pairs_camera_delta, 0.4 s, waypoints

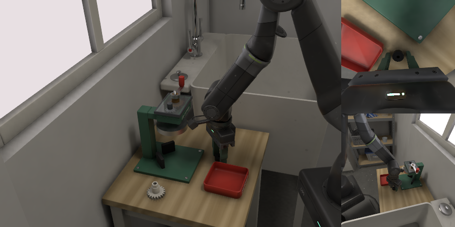R 156 138 1174, 6 85 53, -31 -49 82, 44. Camera 761, -7 -85 -53

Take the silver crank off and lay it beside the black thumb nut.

position x=-1 y=-16 z=-11 rotation rx=+0.0 ry=+0.9 rz=+0.5
